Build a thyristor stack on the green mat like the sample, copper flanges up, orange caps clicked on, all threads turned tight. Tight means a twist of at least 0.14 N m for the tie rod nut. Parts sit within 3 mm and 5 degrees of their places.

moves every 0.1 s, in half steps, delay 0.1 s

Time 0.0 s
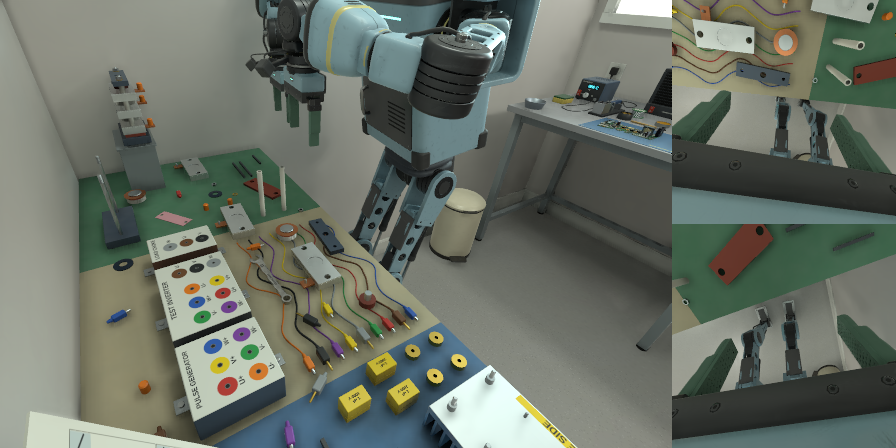C535 R467586508500600499457501590110e461474560 L487572432500600500458499591110e544529380

hold
B500500503
B501502510
B503504519
B505506529
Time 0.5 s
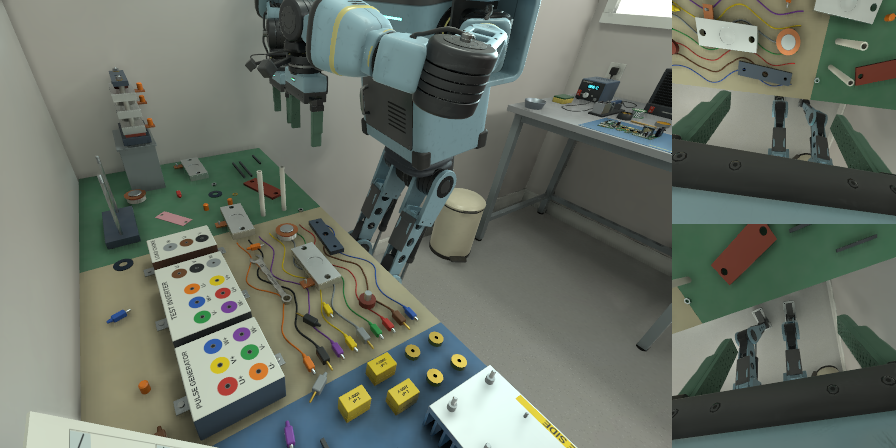C535 R467586506500600499456501590110e461474559 L489572430500600500456500590110e546529379

B506507538
B507509547
B508511554
B509512561
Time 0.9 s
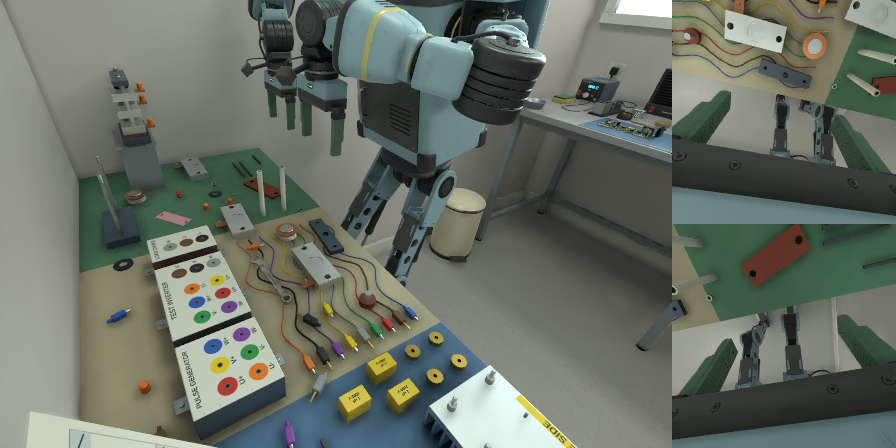C535 R467586491500600499445501583110e455474544 L499572418500600500445500584110e560529375

B510513567
B510514572
B511515575
B511515578
